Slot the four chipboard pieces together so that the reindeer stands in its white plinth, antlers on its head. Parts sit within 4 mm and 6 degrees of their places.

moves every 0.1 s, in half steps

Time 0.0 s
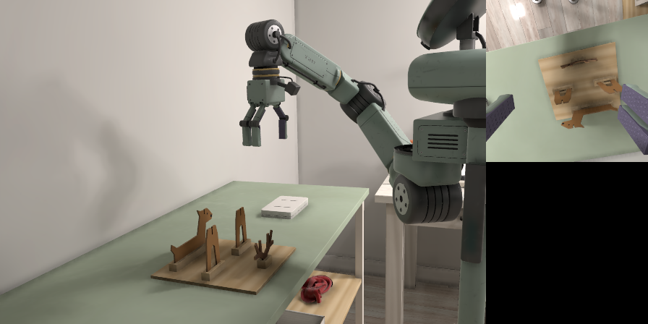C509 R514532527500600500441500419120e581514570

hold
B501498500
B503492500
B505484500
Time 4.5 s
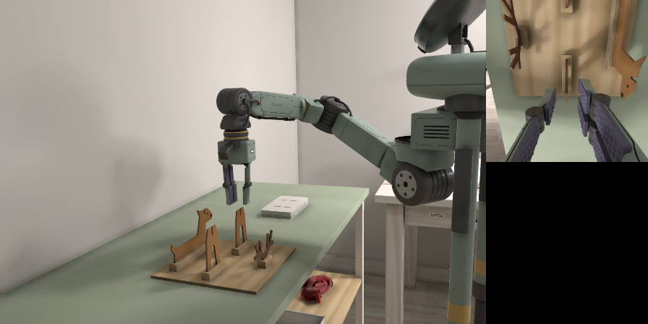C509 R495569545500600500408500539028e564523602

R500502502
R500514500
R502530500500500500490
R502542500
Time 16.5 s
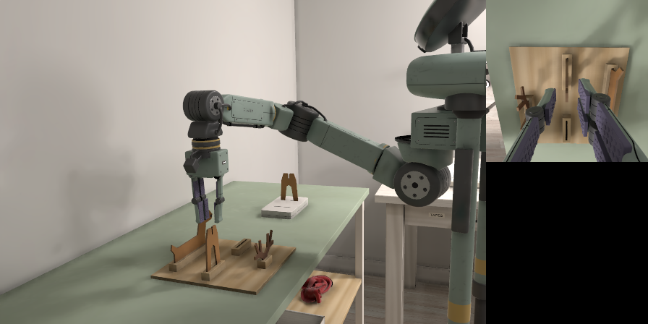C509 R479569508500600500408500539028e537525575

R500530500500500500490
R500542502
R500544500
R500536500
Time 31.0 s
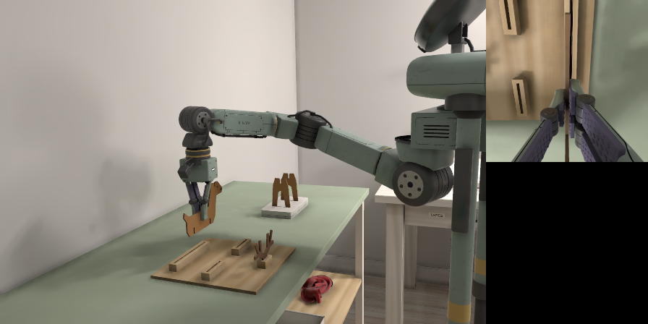C509 R471578547499600500408499540003e546533592

R555466587e563496556
R553470585e563496550
R553474587
R553474587
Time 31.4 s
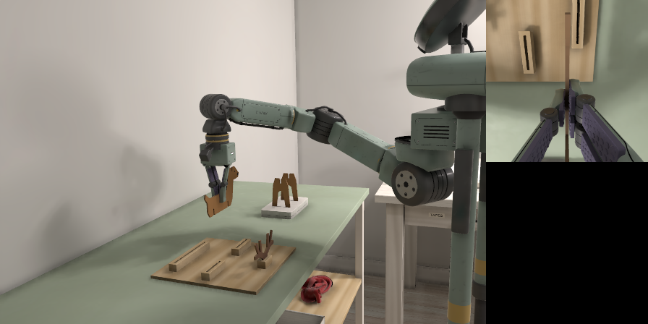C509 R482572565499600500408499540003e560531603

R553476587
R555476589
R555476589
R557478591
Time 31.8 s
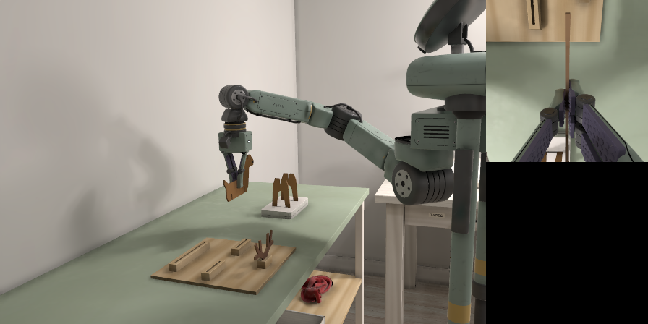C509 R494567584499600500408499540003e575531611

R553480587
R555480589
R555478589
R555480591e568478508
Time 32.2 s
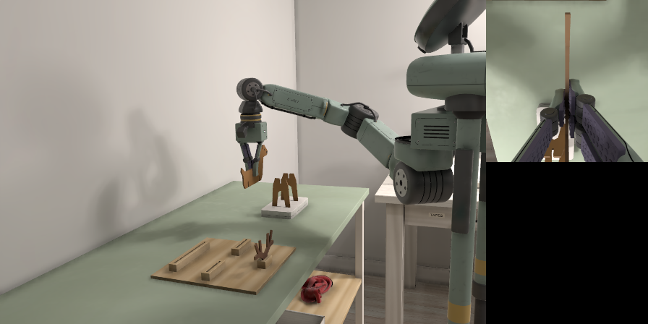C509 R504563601500600500408500540003e589531615

R555482589e566474502
R555482587
R557484589
R555484589
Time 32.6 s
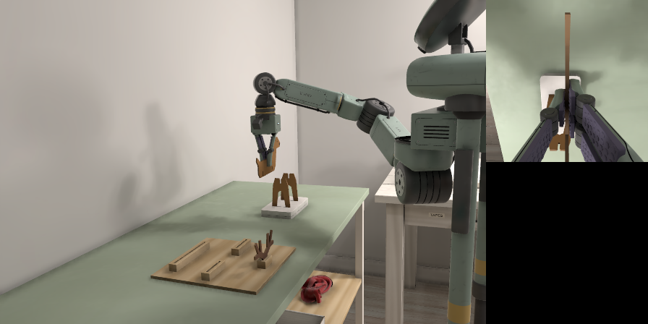C509 R516559619500600500408500540003e602528616

R555486591
R553488587
R551492585502502500500
R542500566
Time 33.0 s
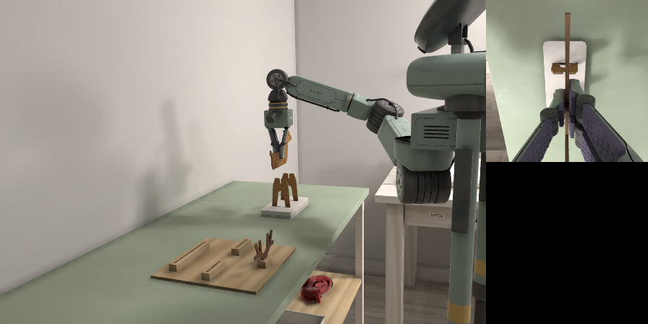C509 R529557640499600500409500540003e609529617

R531508550
R517522527e516496499
R504532508e514490497
R500530498e510494499
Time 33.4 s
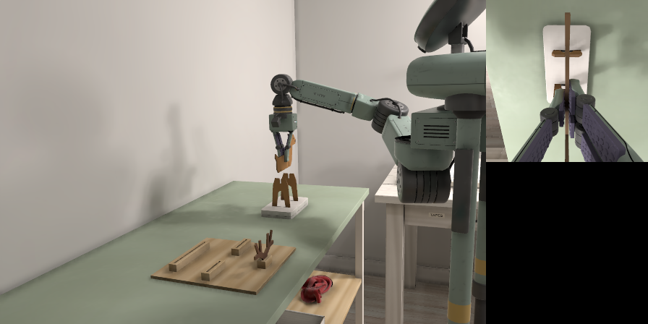C509 R532562644500600501408500540003e613529617

R500520498e506502500
R500510500
hold
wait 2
R500502498
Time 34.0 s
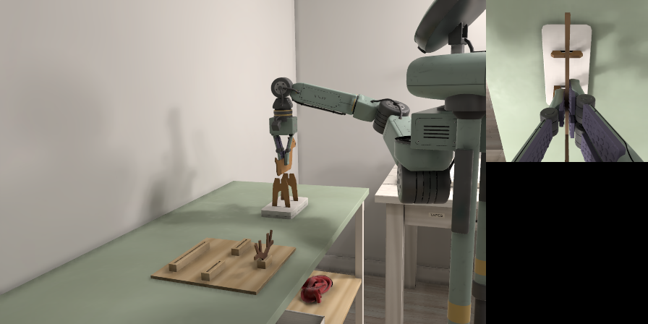C509 R532564644500600501409500540003e614529617

R500508498
R500512500
R500510500
R500508500
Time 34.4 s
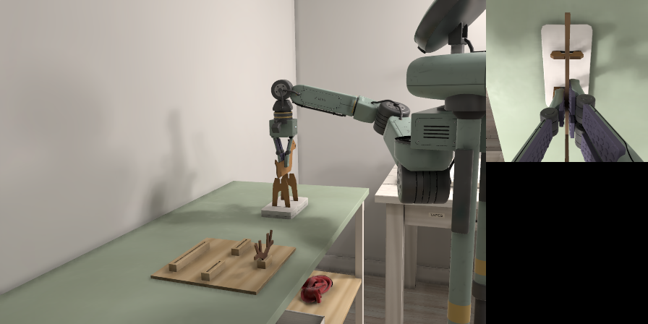C509 R532566644500600500409500540003e614530617

R502508500
R502510500
R500510500
R500512500
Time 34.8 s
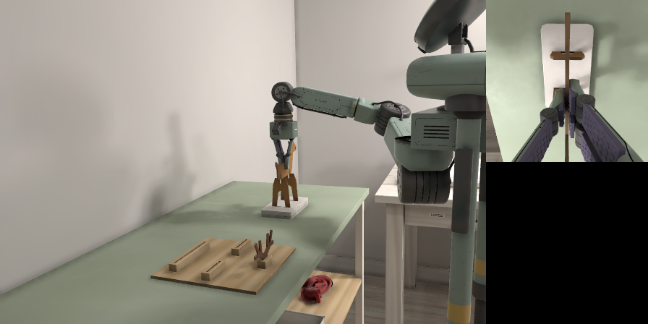C509 R532567644500600501409499540003e615531617

R500512500
R500512500
R500514500
R500514500
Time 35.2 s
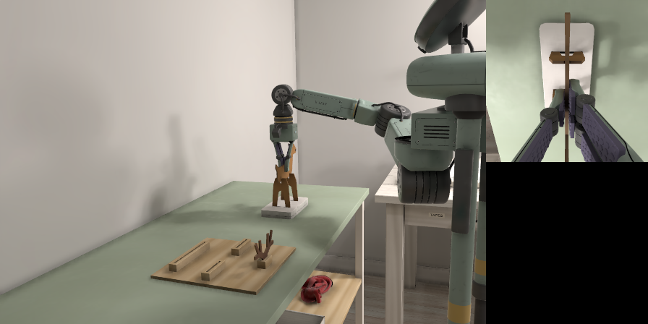C509 R532570644500600501409499540003e615532618

R500514500
R500514498
R500514500
R500518500498500500500
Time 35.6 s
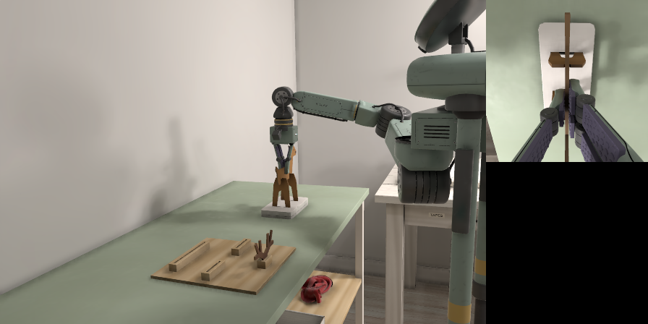C509 R532571644499600501409499540003e616533618

R498522502
R500502502
hold
R500498500
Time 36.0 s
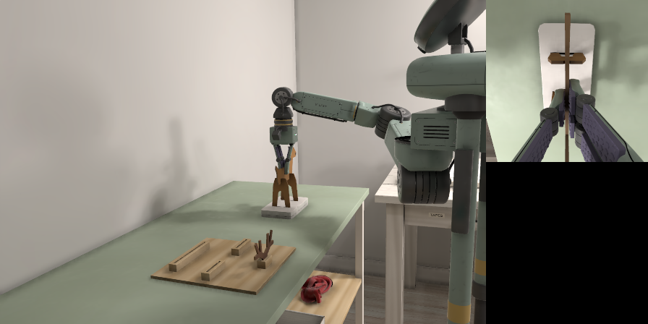C509 R532572644499600500409499540003e616533618

hold
hold
hold
R500498500
R500494500
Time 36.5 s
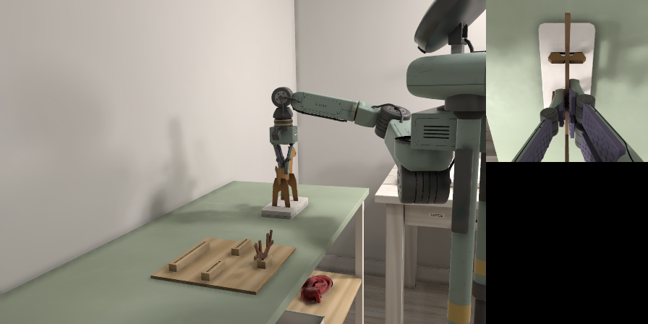C509 R532572644500600500409500540003e615533618

R500492500
R500494500
R500496500
hold
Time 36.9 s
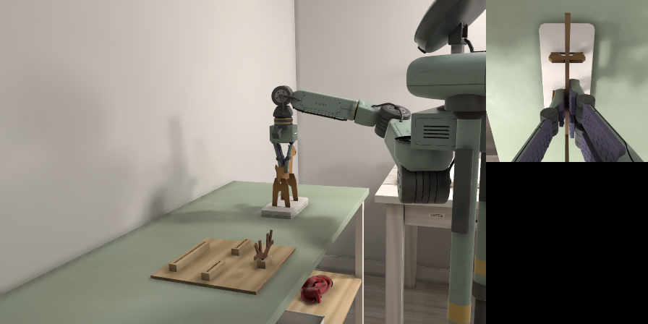C509 R532570644500600500409500540003e615532618

hold
hold
R500500498
R500502496
R500504496
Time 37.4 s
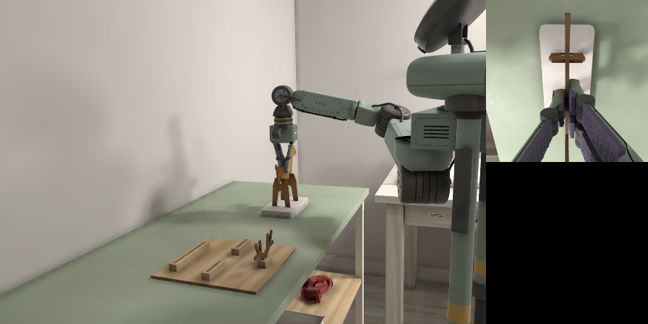C509 R532570644499600500409499540003e615532618

R500508498
R500512500
R500514500
R500514502
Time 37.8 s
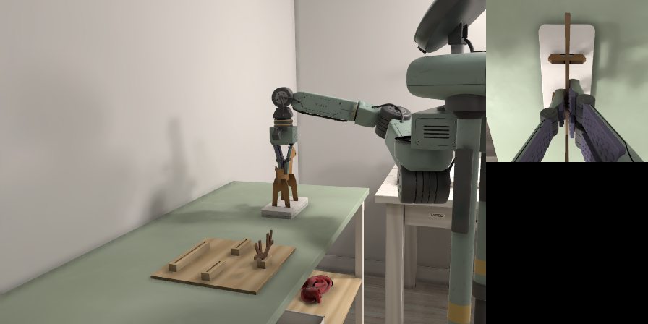C509 R531572644499600500408499540003e616533618

R500516504
R500520504
R500524504502500498500
R500528504
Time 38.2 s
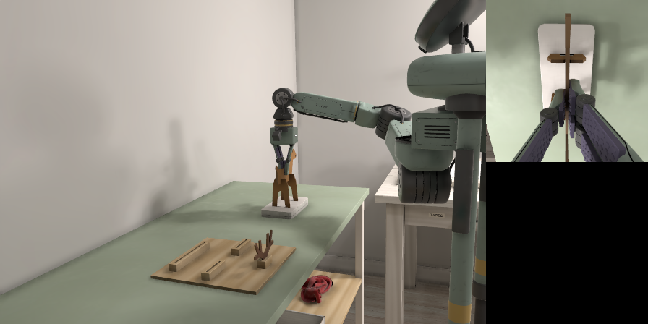C509 R531572644499600500408499540003e616534618

R500530502
R498502502500500498500
hold
hold
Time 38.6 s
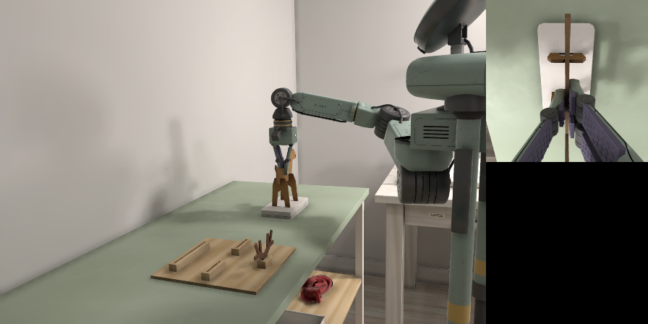C509 R531572644500600500408500540003e615533618

hold
hold
hold
R502504500
R502506502502500500500
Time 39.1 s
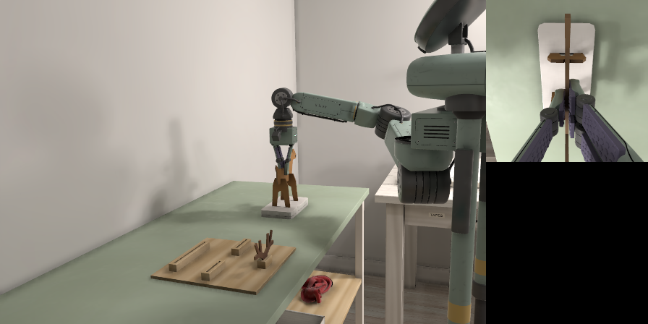C509 R531572644499600500408499540003e615533618

R500510502
R500514502
R500518502
R502522502
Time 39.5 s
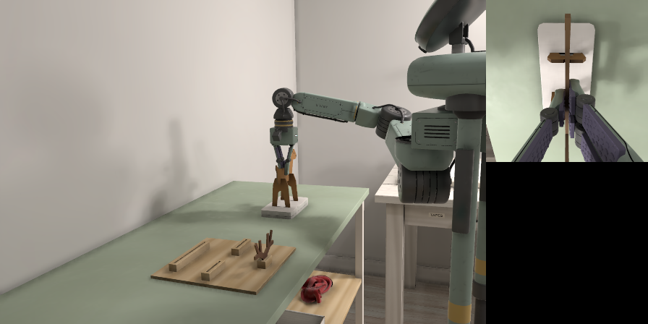C509 R532572644499600500408499540003e616534618

R500526502
R500532502
R500536502
R498504502500500500500
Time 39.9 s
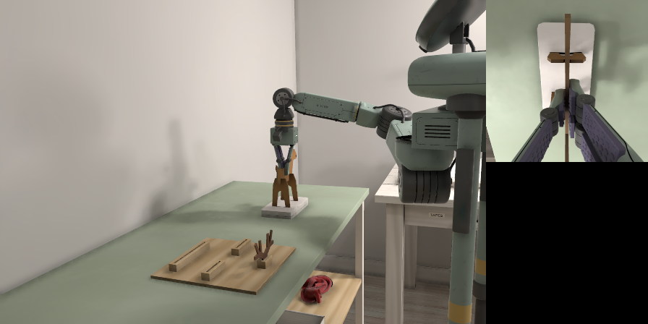C509 R532572644498600501408498540003e616534618

R500504502498500498500
R500504502
R500504500
R500504500500500500500
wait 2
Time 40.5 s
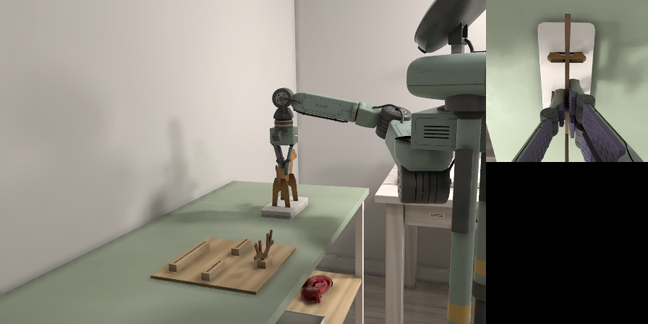C509 R532572644499600501408499540003e616533618

R500506502500500498500
R502508500
R502512500
R500514502
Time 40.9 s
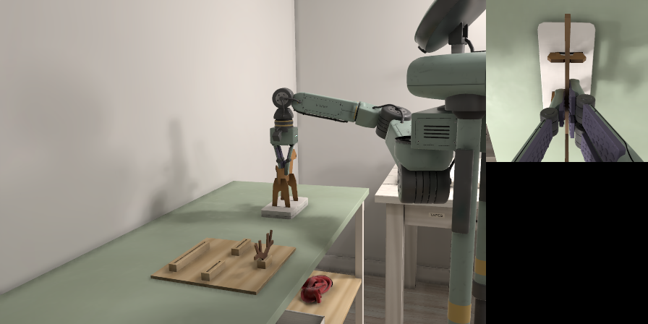C509 R532572644499600501408499540003e616533618

R500520502
R500524502
R500528502
R500534502
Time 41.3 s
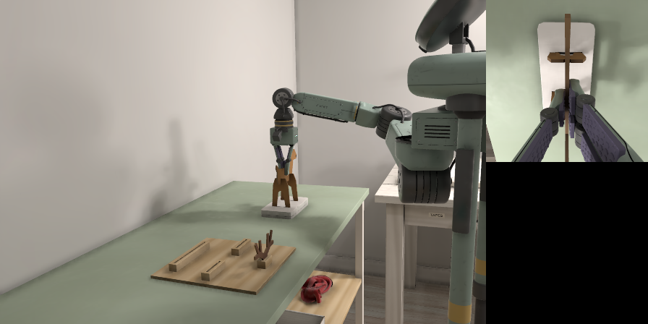C509 R532572644499600501408498540003e616534618

R500538502
R498504502500500500500
R498504502498500498500
hold
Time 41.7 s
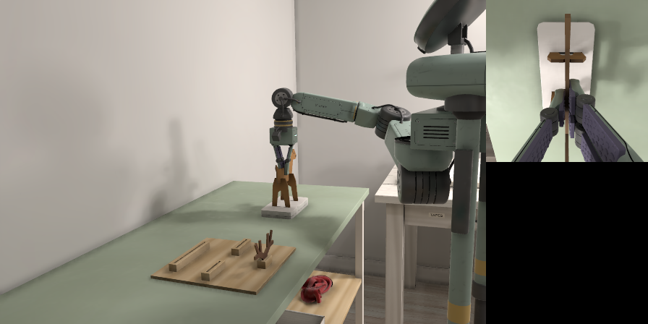C509 R531572644499600500408499540003e616533618

R500504500
R500504502500500500500
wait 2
R500500500500500498500
R500496500
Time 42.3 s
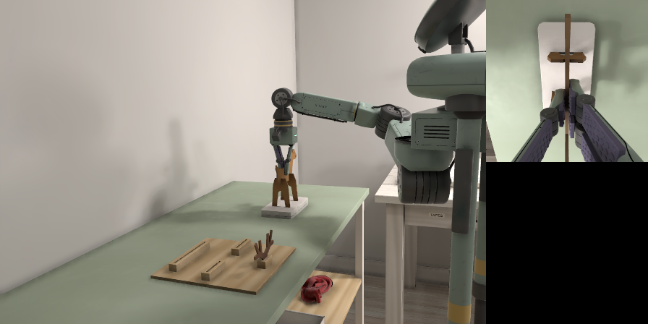C509 R531572644500600500408500540003e615533618

R500494500502500498500
R500494502506500498500
hold
hold
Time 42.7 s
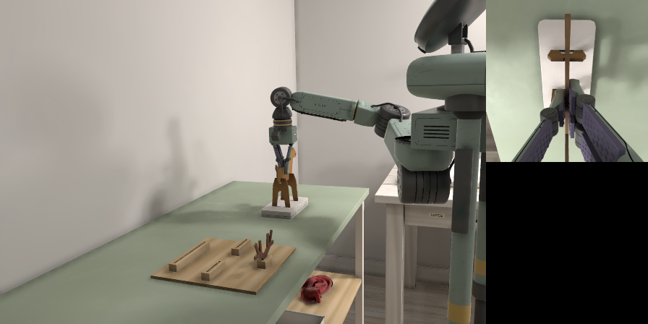C509 R531571645501600503408500540003e615532618

hold
R502500500502502500500
R502502500504502498500
R500502500506500498500
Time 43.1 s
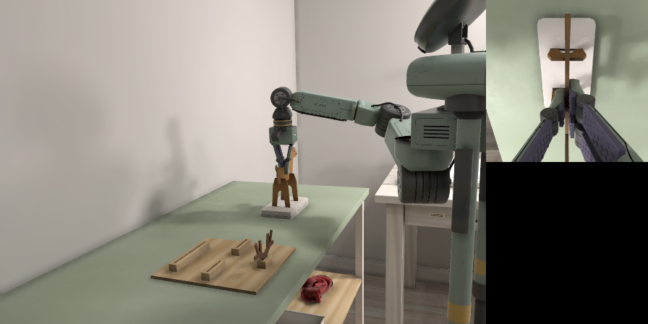C509 R532572645502600505409500541003e615532617

R498504498506500496500
R498506498506500496500
R500508498506500498500
R500510498
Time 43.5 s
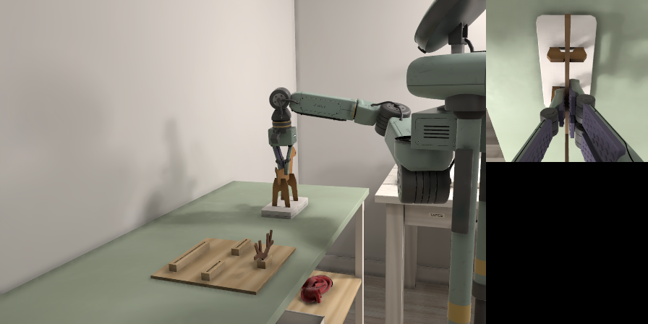C509 R532572644503600509409499541003e615531617

R500514500
R498514500
R498516500
R498516498
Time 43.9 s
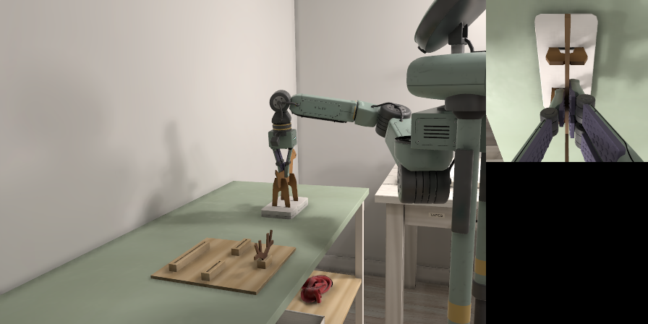C509 R532575644503600509409499541003e616532617

R500516500500500500500
R500514500
hold
hold
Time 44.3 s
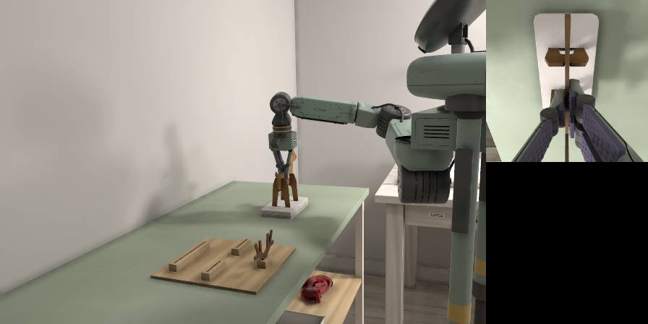C509 R532576644503600509409499541003e616533618

R500506500500500498514
hold
R500504500
hold
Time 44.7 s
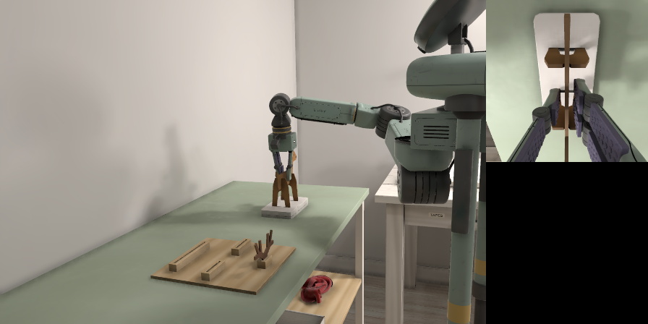C509 R532577644504600509409500541020e616533618

hold
hold
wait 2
R500488500500500500508
R500476500
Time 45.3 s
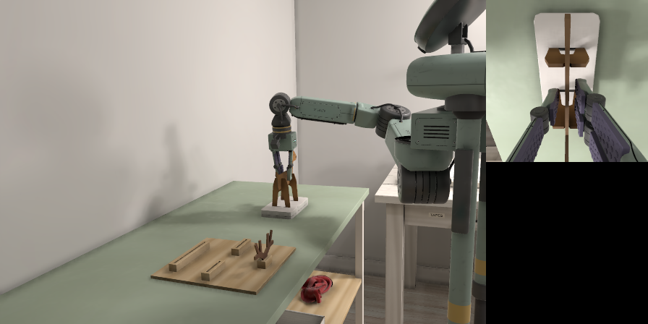C509 R532576644504599509409500541020e616532618

R498458500
R498444496
R497436480
R494436458
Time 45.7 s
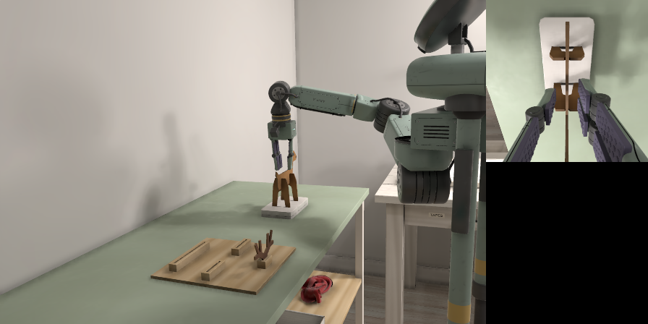C509 R531565643504600509409500541028e614527616

R488450429498500500500
R483464407
R482480395498500502500
R484490395
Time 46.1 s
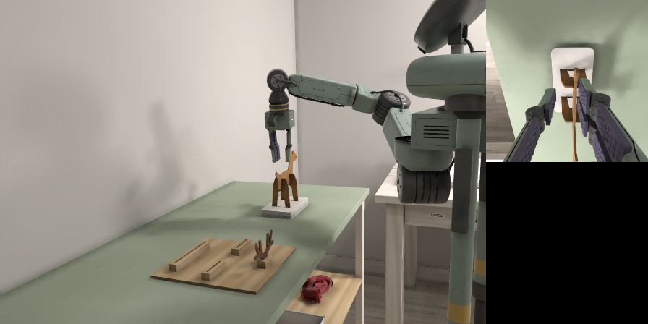C509 R528557625503600509409499541028e613521613

R484498393496500500500
R482502393496500500500
R480506391496500502500
R482508391496500502500
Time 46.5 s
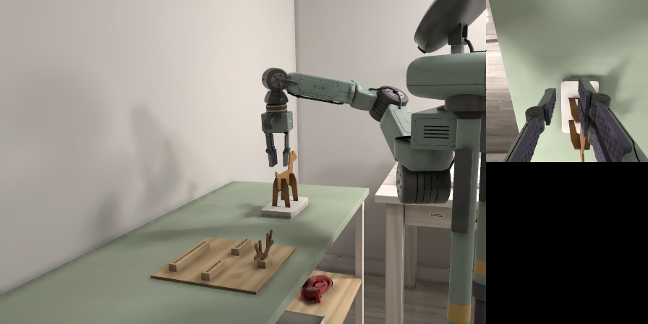C509 R525557603502600507409499541028e610518612

R482510393
R482514393496500500500e452510503
R482516393e446514505
R482518395496498502500
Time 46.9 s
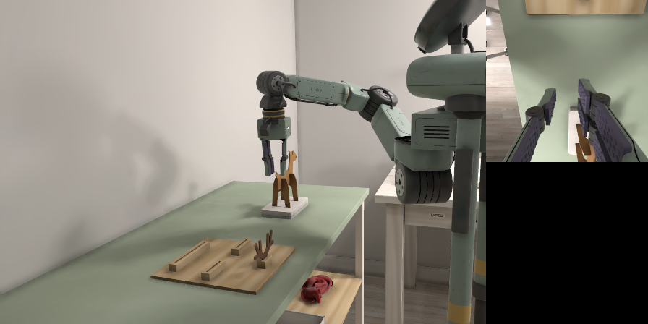C509 R521559580502600506409500541028e601518612

R482516393496498502500e440504495
R484518395e430516496
R482522397496500500500e429508488
R482522397e425512484
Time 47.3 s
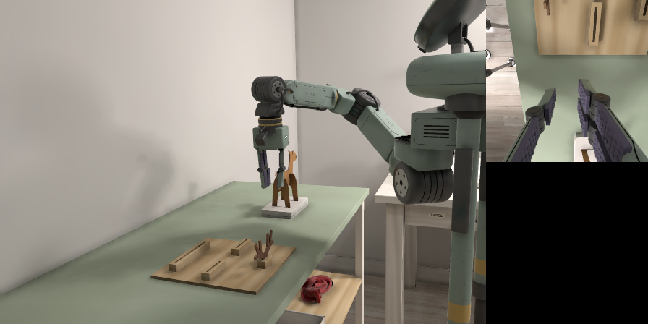C509 R518563561502600505408500540028e587519610

R484522395496500502500e417520481
R484526397e421512474
R484528399e418516469
R483530401498500500500e416524467
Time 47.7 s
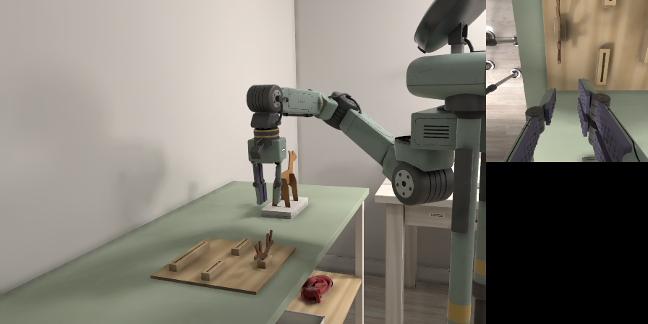C509 R514568539501600503408500540028e569522604

R486530421496500502500e435522472
R491530447496500502500
R497532474
R499536490
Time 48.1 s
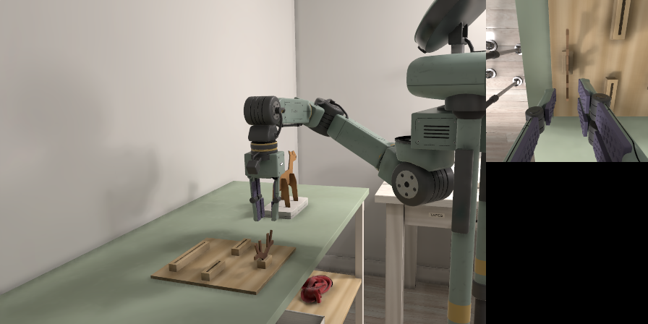C509 R512575524501600501408500540028e559525599

R498530500
R500522502
hold
hold
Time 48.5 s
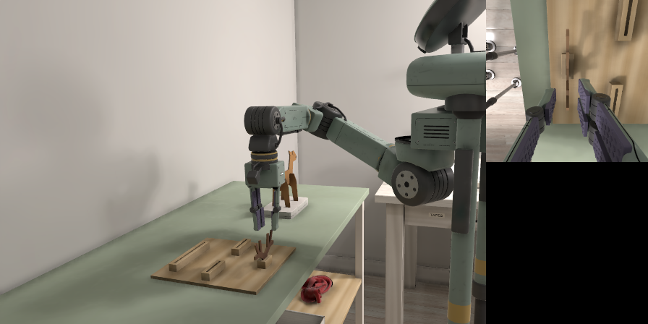C509 R512580524500600501408500540028e559527600

hold
R500518500
R500538500498500500490
R498552500
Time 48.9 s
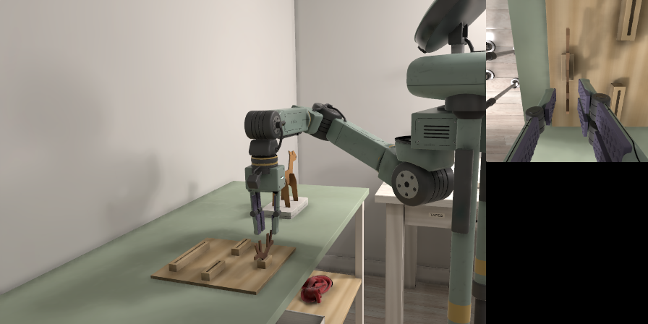C509 R512584524501600500408500540028e558529601

R498556500
R500546500
R500530500500500502482
R500514502
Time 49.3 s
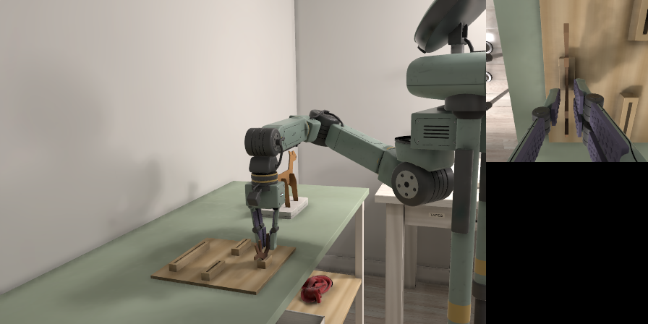C509 R511593524501600500408501540017e557533602

R502506500
hold
hold
R500490500
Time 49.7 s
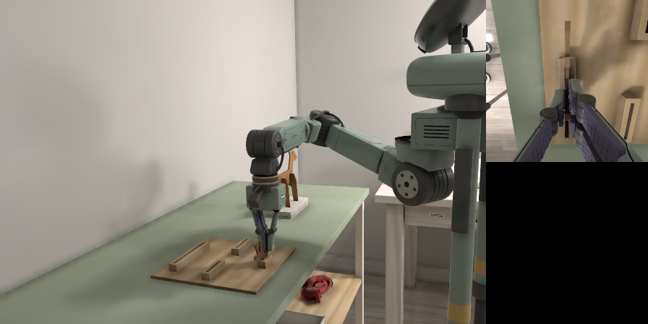C509 R512594524500600500408500540004e558533602

R500480500
R500464500
R500454502
R503454518500506498500
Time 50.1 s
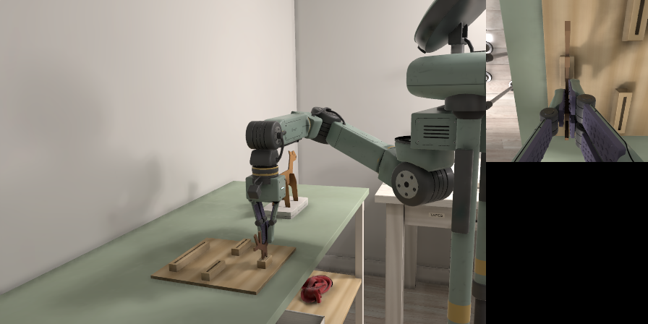C509 R512587524500600500408500540003e558530601

R510462539500514498500
R516464567500522500500
R519458585500526500500
R523458595500530500500
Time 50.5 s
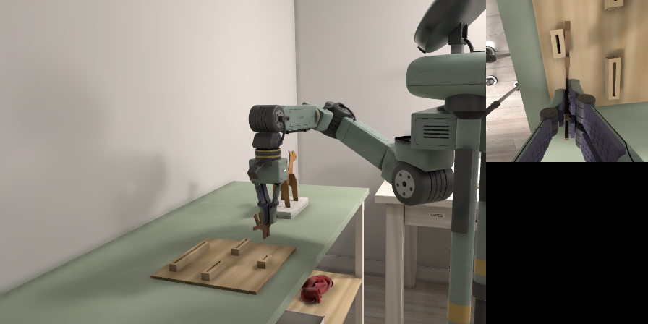C509 R514579536500600499415500552003e570528607

R525460598502532500500
R525462600502530498500
R524460602500530498500
R525462600500530498500
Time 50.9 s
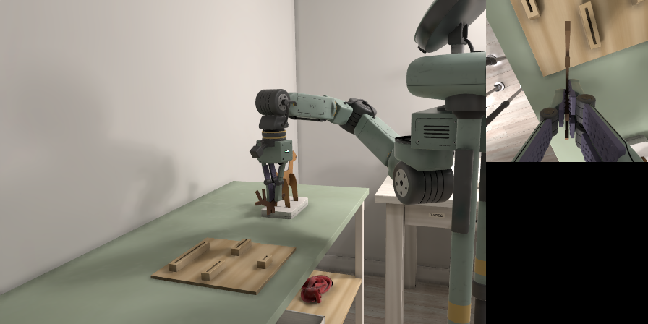C509 R520570557500600499429500570003e589527614

R523464597502532500500
R524462602502532500500
R525464600502530498500
R524464602502530498500
